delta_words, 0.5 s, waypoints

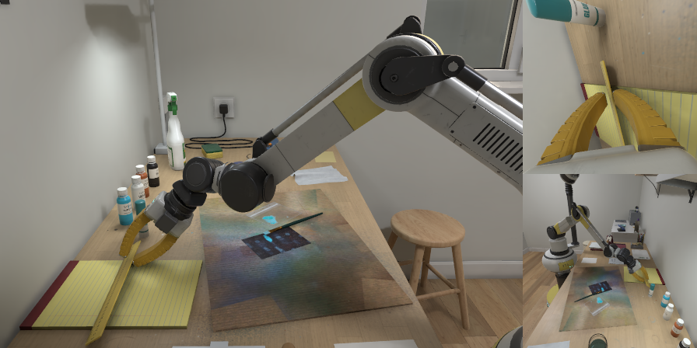R -291 500 787, -68 73 0, 73 68 0, 14. Camera 1287, 0 36 93, 100 1 0

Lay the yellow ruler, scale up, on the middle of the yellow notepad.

R right 28 up 8 tipaway 0 open 40
